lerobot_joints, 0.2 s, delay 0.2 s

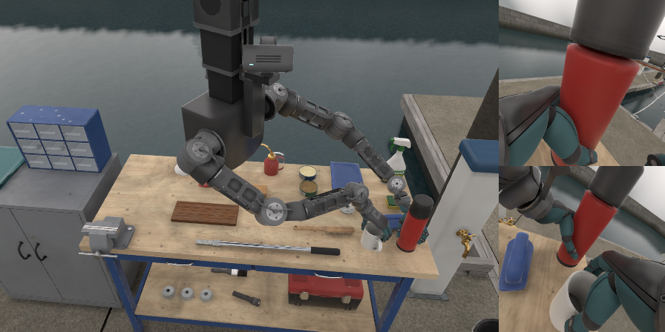R joints 54 -9 -68 57 16 -67 61, 603 155 1009, -1 6 -100, 100 9 0, 70, tips 16 4 124, 22 88 125, 4 89 125, -12 84 122. L joints 59 36 -81 52 130 -19 -2, 729 216 1001, 12 -73 -68, -99 -16 -1, 63, tips 15 -8 124, 21 -84 125, 4 -88 125, -13 -88 122. Torso joints 526. Base. Camera 756 -940 2163, -45 63 -64, 82 58 0
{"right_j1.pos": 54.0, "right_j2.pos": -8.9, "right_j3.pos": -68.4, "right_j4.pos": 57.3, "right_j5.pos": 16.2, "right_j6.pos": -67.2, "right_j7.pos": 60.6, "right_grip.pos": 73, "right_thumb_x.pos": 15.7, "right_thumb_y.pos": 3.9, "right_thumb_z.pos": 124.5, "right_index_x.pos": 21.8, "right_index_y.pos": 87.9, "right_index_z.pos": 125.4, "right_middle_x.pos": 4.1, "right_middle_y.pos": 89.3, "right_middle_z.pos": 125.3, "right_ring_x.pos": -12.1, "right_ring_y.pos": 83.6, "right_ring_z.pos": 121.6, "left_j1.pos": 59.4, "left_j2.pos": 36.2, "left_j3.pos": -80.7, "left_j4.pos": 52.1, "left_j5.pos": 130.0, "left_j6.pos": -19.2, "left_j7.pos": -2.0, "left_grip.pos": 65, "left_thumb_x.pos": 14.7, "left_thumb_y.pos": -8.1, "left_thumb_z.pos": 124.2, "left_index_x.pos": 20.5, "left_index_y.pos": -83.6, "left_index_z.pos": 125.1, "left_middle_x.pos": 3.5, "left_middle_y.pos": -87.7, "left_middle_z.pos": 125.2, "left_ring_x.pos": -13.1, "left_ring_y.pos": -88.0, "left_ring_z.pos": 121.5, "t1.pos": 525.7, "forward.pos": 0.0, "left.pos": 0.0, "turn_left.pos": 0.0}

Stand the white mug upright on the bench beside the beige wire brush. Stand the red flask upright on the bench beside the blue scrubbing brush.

{"right_j1.pos": 57.7, "right_j2.pos": -12.0, "right_j3.pos": -77.2, "right_j4.pos": 47.1, "right_j5.pos": 21.6, "right_j6.pos": -59.4, "right_j7.pos": 65.0, "right_grip.pos": 57, "right_thumb_x.pos": 17.9, "right_thumb_y.pos": 51.9, "right_thumb_z.pos": 114.4, "right_index_x.pos": 20.4, "right_index_y.pos": 57.1, "right_index_z.pos": 120.4, "right_middle_x.pos": 4.7, "right_middle_y.pos": 71.5, "right_middle_z.pos": 122.3, "right_ring_x.pos": -10.9, "right_ring_y.pos": 76.3, "right_ring_z.pos": 120.8, "left_j1.pos": 55.7, "left_j2.pos": 25.8, "left_j3.pos": -70.5, "left_j4.pos": 33.8, "left_j5.pos": 132.4, "left_j6.pos": -25.0, "left_j7.pos": -15.2, "left_grip.pos": 50, "left_thumb_x.pos": 18.8, "left_thumb_y.pos": -55.6, "left_thumb_z.pos": 111.3, "left_index_x.pos": 19.4, "left_index_y.pos": -58.5, "left_index_z.pos": 121.2, "left_middle_x.pos": 4.9, "left_middle_y.pos": -71.8, "left_middle_z.pos": 123.0, "left_ring_x.pos": -11.1, "left_ring_y.pos": -78.4, "left_ring_z.pos": 121.0, "t1.pos": 526.4, "forward.pos": 0.0, "left.pos": 0.0, "turn_left.pos": 0.0}
